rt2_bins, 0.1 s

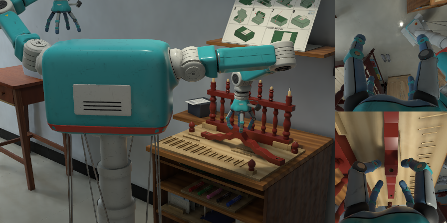R 319 -472 115, 0 0 -100, -4 100 0, 60, tips 0 -36 123, 36 0 123, 0 37 123, -36 0 123. L 439 312 505, 0 0 -100, 0 -100 0, 126, tips 0 73 123, 73 0 123, 0 -73 123, -73 0 123. Base. Camera -1501 -368 746, 95 11 -30, 11 -99 -1

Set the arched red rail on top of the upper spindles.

0 127 128 123 128 128 128 134 128 128 128 128 128 128 128 128 128 128 128 128 128 128 128 128 128 128 0 128 128 128 128 128 128 128 128 128 128 128 128 128 128 128
